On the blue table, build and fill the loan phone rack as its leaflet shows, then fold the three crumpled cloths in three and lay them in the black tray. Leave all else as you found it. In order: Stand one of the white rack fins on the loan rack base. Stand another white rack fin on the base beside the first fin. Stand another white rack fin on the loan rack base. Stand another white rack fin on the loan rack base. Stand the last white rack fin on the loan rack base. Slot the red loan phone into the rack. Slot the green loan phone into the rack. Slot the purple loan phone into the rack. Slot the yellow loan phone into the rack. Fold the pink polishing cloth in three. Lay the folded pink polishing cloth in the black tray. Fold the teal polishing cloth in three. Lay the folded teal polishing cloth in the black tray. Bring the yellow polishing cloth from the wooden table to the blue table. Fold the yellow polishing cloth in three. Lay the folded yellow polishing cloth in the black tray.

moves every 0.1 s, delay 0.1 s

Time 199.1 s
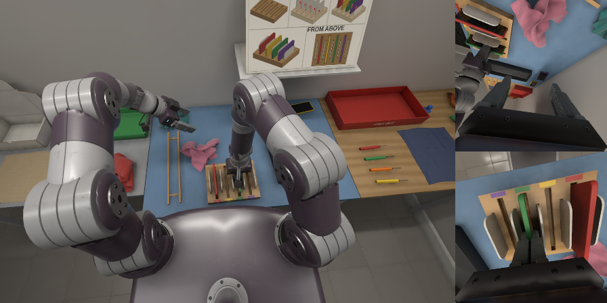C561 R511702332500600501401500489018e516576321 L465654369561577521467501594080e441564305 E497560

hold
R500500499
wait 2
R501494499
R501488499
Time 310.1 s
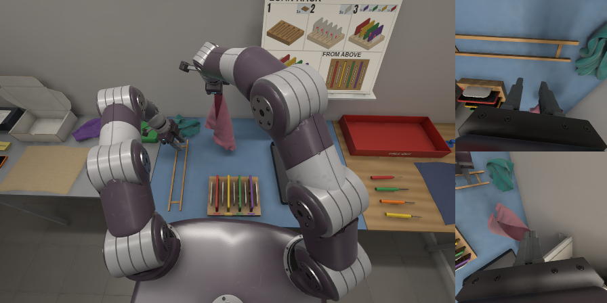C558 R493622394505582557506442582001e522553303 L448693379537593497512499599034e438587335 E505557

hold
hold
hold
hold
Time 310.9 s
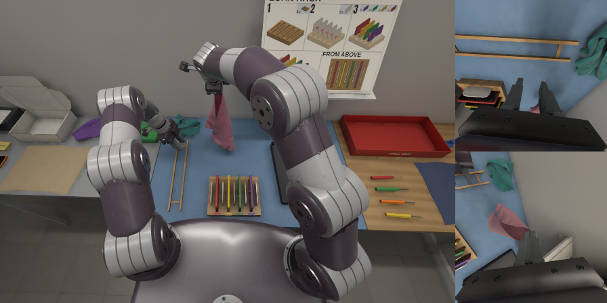C558 R493622394505582557506442582001e522553303 L448693378537593497512499599034e438587335 E505557

hold
hold
hold
hold
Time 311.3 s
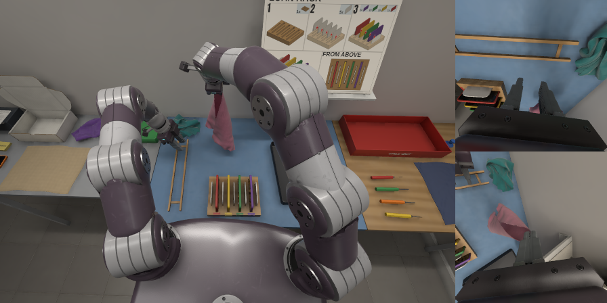C558 R493622394505582557506442582001e522553303 L448693379537593497512499599034e438587335 E505557

hold
hold
hold
hold
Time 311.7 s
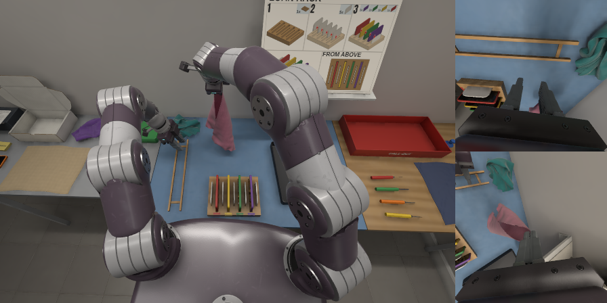C558 R493622394505582557506442582001e522553303 L448693379537593497512499599034e438587335 E505557

hold
hold
hold
hold
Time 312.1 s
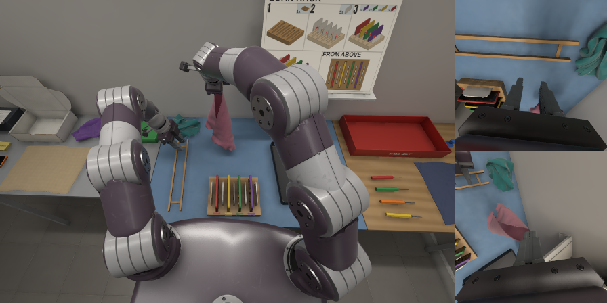C558 R493622394505582557506442582001e522553303 L448693379537593497512499599034e438587335 E505557

hold
hold
hold
hold
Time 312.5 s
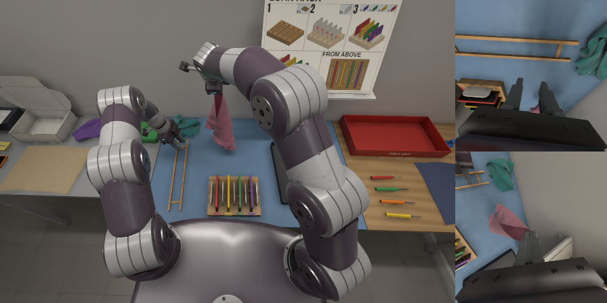C558 R493622394505582557506442582001e522553303 L448693378537593497512499599034e438587335 E505557

hold
R501499499500498499500 L503498499501498499500
R501499499499495497500 L505498499502496497500
R501499499499492495500 L508497499503494495500
R501499499499489493500 L510495498504492494500
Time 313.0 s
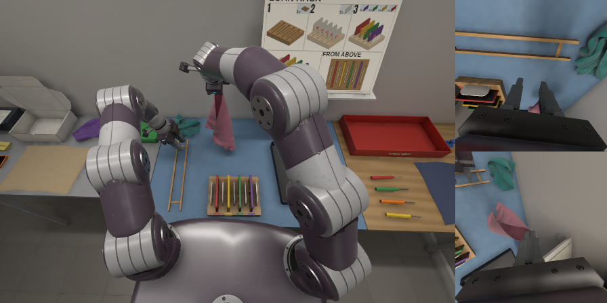C558 R493622394505582557502443582001e522553303 L449692379539592499509497600034e437586334 E505557

R502499499499487491500 L511494499505491493500
R502499500499487491500 L512494499505491493500
R501499500499487491500 L513495499505491493500
R501500500498487491500 L513495499505491492500
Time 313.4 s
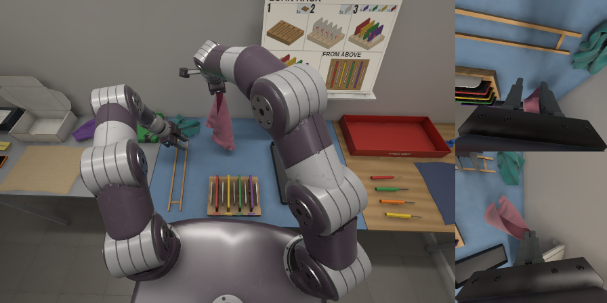C558 R493622395505583556480446582001e522554304 L454691379548587511495490599034e437584332 E505557

R501500500498487491500 L511495499505491492500
R501499500499487491500 L511494500504491493500
R501498499499487492500 L511495499503491493500
R501499499499486492500 L511497498502490494500
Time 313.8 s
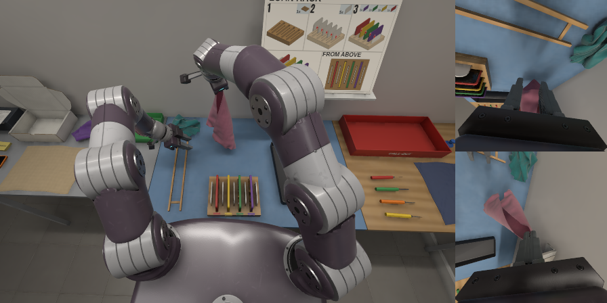C558 R493622395505584555457453577001e522554305 L458689379554581524480485597034e437583329 E505557

R501499500499486492500 L510497499501489494500
R501499500499487491500 L510498500501489494503
R501499500499487491500 L510498500501489494500
R501499500498487492500 L510498500500489494500
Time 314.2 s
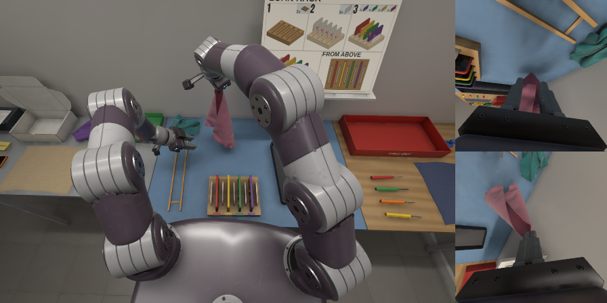C558 R493622396505584554436461566001e522555305 L463688379557575534463486592037e438583328 E505557

R502499499498487492500 L510498499500489494500
R502499499499486492500 L509498499500489495500
R501499500499486492500 L509498499500489495500
R501499500499487491500e500503503 L510498499501489494500e508504493
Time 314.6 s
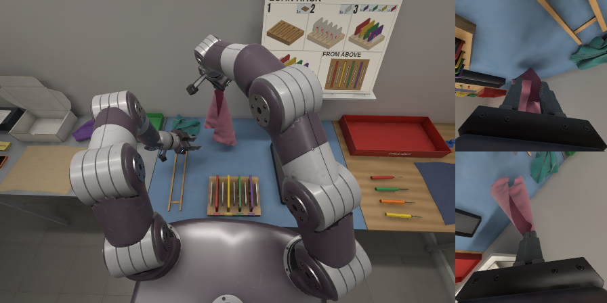C558 R493622396504585552419472552001e522555306 L466688379556570544447490584037e440583326 E505557

R501499500499487491500 L510498499501489494500e508505492
R501499500499486492500e499502502 L509498500500489494503e509505490
R502499500499486492500 L509498500500489494500e510505490
R502500499498487492500e500503503 L509498499500490495500e509505490
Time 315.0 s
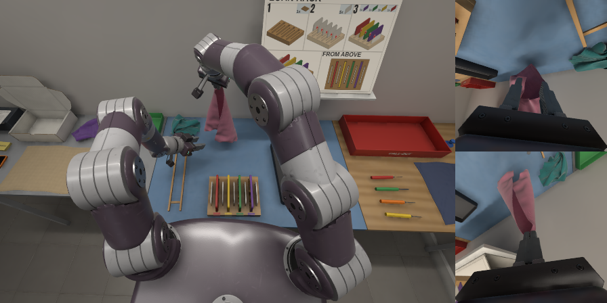C558 R493622397505586552407484534001e521556307 L470687379554565553433495574039e444585322 E505557

R501499499498487492500 L507498499500492496500e508503492
R501498500499487493500 L504498499501495497500e505502495
R501499500500490494500 L502498499501497499500e502502497
R501499499500493496500 L501499499500499500500e501501498
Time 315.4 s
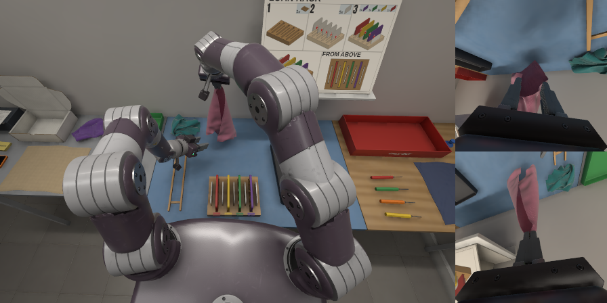C558 R493622397504586550401496515001e521557308 L473687379551562560424500565040e447587319 E505557

R501499499
L501499499
hold
hold
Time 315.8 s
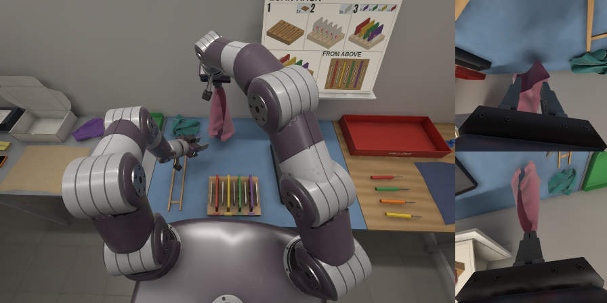C558 R493622398504586550400500509001e521557308 L473687379550562560423500564040e447586318 E505557

hold
hold
L506502499502502498500
Re500500501 L512507499504504497496e502517498
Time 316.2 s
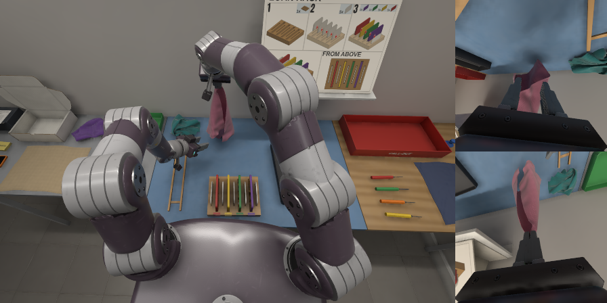C558 R493622398504586550400500509001e521557308 L473687379551562560423500564040e447586318 E505557

Re500500502 L517511498505505495500e504525497
Re501500501 L520511498506505494500e504528498
Re500501502 L521512498506506494500e505529499
Re500501502 L520511500506505495500e505527499
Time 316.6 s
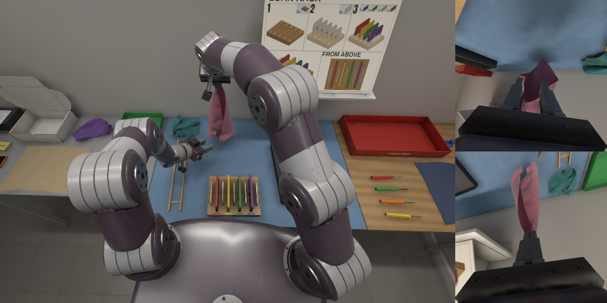C558 R493622398504586550400500509001e521557308 L480692379559553561428501569036e448596318 E505557

Re500501502 L518506503504503497500e507520498
Re500501502 L516502507502501499497e509512497
L516500508
L516499509500500500500
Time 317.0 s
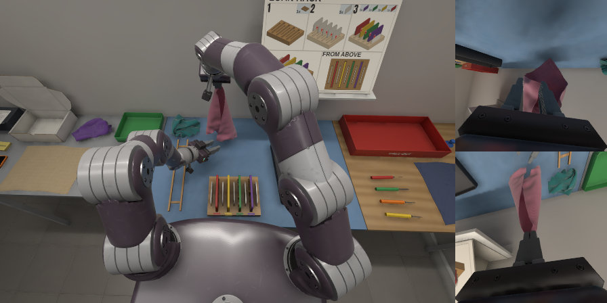C558 R493622397504586550400500509001e521557308 L487695381564547560432500573033e452605317 E505557

L515499509
L515499510
Re499501501 L515499509e509508498
L514499509
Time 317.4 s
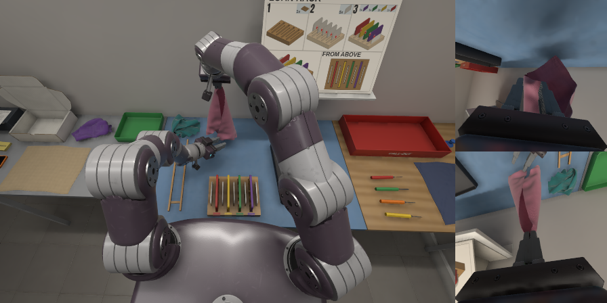C558 R493622398504586550400500509001e521557308 L494695386565547560432500573033e456606318 E505557

L512499507
L510499505
L506499502
hold
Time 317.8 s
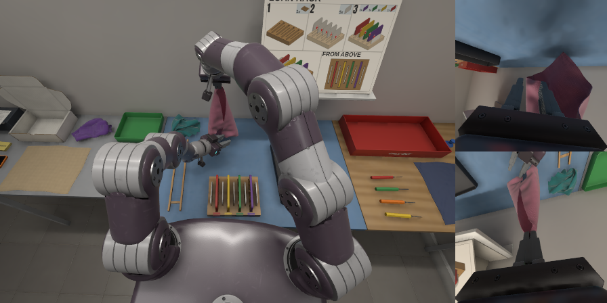C558 R493622397504586550400500509001e521557308 L499696389564547560432500573033e459609318 E505557

hold
hold
hold
hold
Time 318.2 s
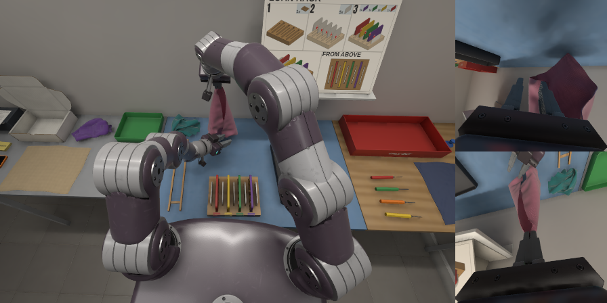C558 R493622397504586550400500509001e521557308 L500695389564547560432500573033e459609318 E505557

L500499500
hold
hold
hold
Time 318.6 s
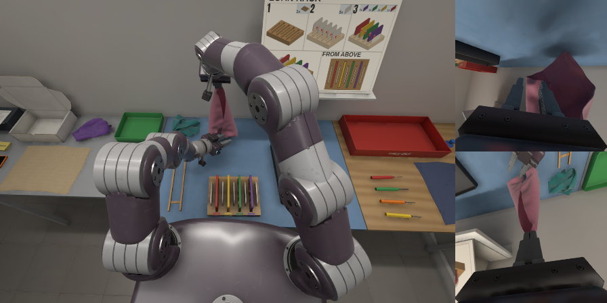C558 R493622397504586550400500509001e521557308 L499695390564547560432500573033e459609318 E505557

hold
hold
hold
hold
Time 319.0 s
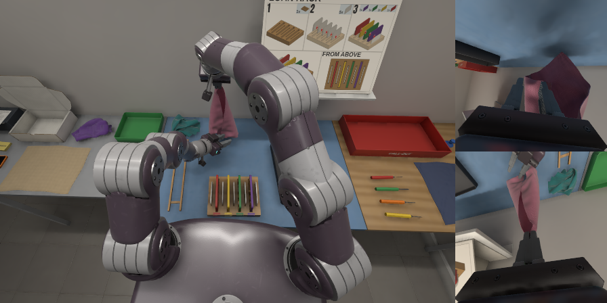C558 R493622397504586550400500509001e521557308 L499695390564547560432500573033e459609318 E505557

hold
hold
hold
hold
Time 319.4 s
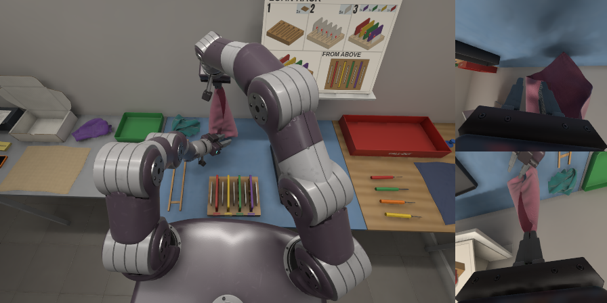C558 R493622397504586550400500509001e521557308 L499695390564547560432500573033e459609318 E505557

hold
hold
hold
hold
L499499498500500500510
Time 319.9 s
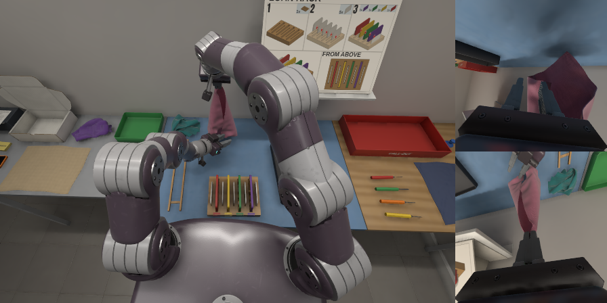C558 R493622397504586550400500509001e521557308 L499695390564547560432500573033e459609318 E505557

L497498498500500500524
L496498497
L495498497500500500513
L496499499
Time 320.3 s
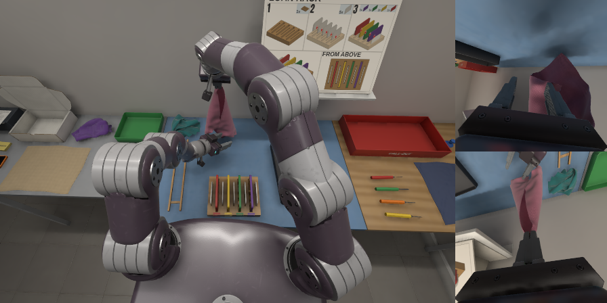C558 R493622397504586550400500509001e521557308 L498695389564547560432500573070e458608318 E505557

L498501502500500500513
L499502503
L499502504501500500509
L499502503
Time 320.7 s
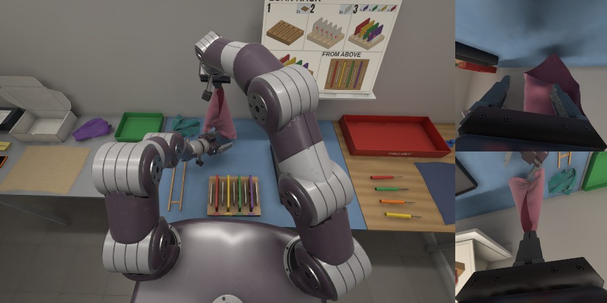C558 R493622397504586550400500509001e521557308 L497696390565547560432500573093e457609319 E505557

L499500502500500500500
hold
L500499499
hold
